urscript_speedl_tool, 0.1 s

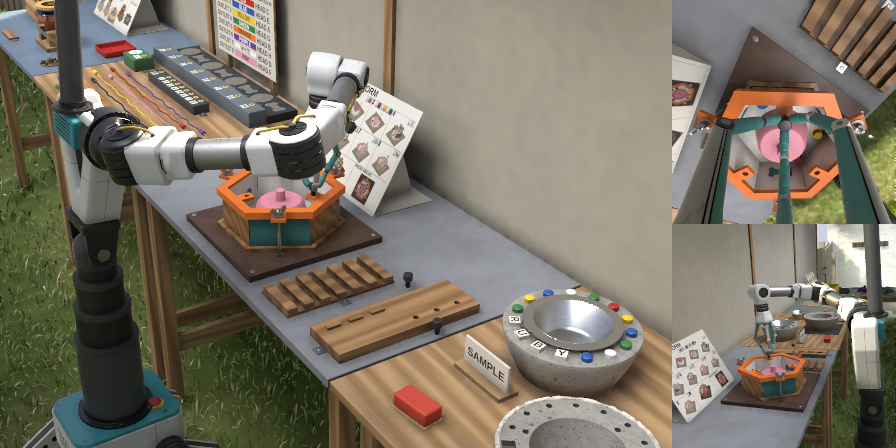R -57 988 2061, -9 100 0, -83 -8 -55, 16, tips 0 -11 199, 12 8 199, -14 9 199. Base. Camera 1138, 0 47 88, 100 1 0

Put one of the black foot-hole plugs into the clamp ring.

speedl(in_tool([-0.006, -0.007, 0.023, 0.00, 0.00, 0.00]), a=5)
rq_move(254)
set_thumb([0.000, 0.000, 0.000])
set_index([0.000, 0.000, 0.000])
set_middle([0.000, 0.000, 0.000])
set_base([0.000, 0.000, 0.00])
